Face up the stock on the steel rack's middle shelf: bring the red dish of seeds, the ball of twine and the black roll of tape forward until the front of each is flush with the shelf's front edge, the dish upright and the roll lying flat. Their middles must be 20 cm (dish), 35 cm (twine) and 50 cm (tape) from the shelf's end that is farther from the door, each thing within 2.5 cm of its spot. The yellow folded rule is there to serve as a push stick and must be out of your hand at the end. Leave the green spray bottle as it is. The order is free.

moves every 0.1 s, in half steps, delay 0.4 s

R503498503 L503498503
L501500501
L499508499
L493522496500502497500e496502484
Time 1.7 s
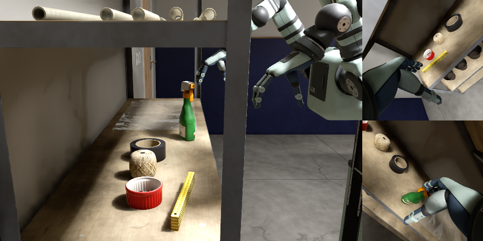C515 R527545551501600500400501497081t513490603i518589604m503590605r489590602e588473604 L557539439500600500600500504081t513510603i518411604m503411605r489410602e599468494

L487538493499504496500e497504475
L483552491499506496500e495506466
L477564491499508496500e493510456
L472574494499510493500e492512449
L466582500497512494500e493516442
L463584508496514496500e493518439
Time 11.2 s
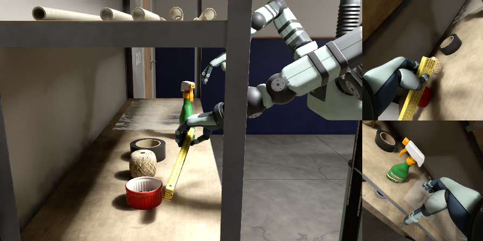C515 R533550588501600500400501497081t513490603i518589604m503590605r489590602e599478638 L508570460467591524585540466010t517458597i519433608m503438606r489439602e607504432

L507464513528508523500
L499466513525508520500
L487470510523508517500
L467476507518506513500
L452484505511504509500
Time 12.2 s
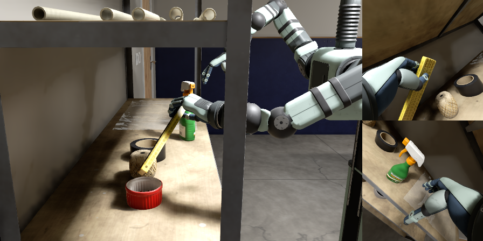C515 R533550588501600500400501497081t513490603i518589604m503590605r489590602e599478638 L498555465448561560564574480010t518458597i518433608m503438606r489440602e601520430

L473496501
L490496501
L499496501
hold
hold
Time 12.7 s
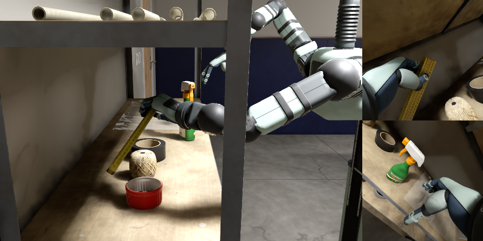C515 R533550588501600500400501497081t513490603i518589604m503590605r489590602e599478638 L482555465448561561564574480010t518458597i518433608m503438606r489440602e586526438

hold
hold
L506496503
hold
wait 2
L501502504499500499500
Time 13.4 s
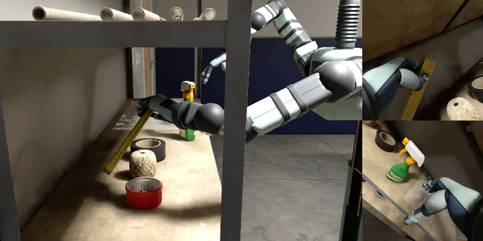C515 R533550588501600500400501497081t513490603i518589604m503590605r489590602e599478638 L482555465448560560564574480010t518458597i518433608m503438606r489440602e586526439

L500508503499498496500
L497516506500498492500
L494522506500498489500
L493530504499496484500
L493532504497496483500
L501528504497496483500
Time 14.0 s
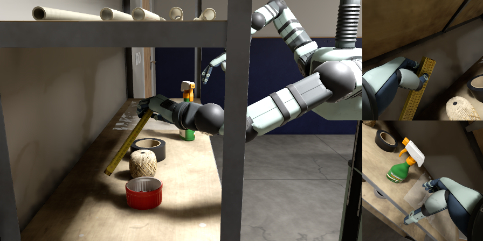C515 R533550588501600500400501497081t513490603i518589604m503590605r489590602e599478638 L482556465449562560566573481010t518458597i518433608m503438606r489440602e585527439

L511522506497496483500
L528510506499496484500
L544502504500496486500
L557498503500496489500
L565496503500498492500r500502500
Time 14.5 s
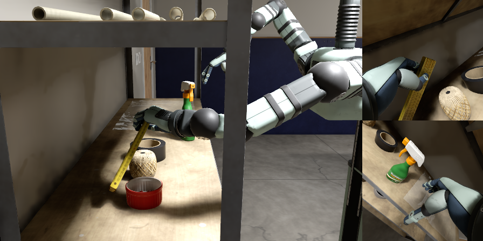C515 R533550588501600500400501497081t513490603i518589604m503590605r489590602e599478638 L480565465457569558576562482010t518458597i518433608m503438606r489440602e584525441

L571496503500500494500r500504501e558478468
L574498503501500496500r501505501
L576498503r501507500
L574496503r501508498
L566496505r501509497
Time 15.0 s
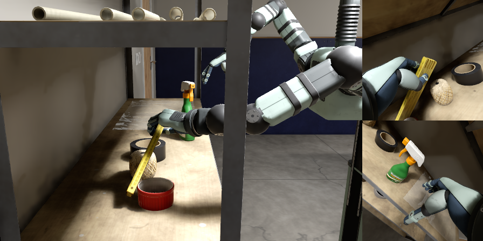C515 R533550589501600500400501497081t513490603i518589604m503590605r489590602e599478638 L493566466463573557583554485010t517457597i519433608m503437606r489438602e596516433

L558498505499500499500
L545498503
L534498503
L524498504
L516498504
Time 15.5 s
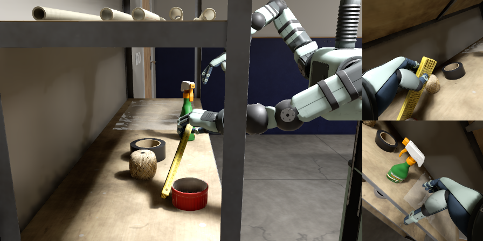C515 R533550588501600500400501497081t513490603i518589604m503590605r489590602e599478638 L512566467464573557584553485010t517458597i519433608m503437606r490440603e614516426

L508498503
hold
hold
L496494501
L486490503
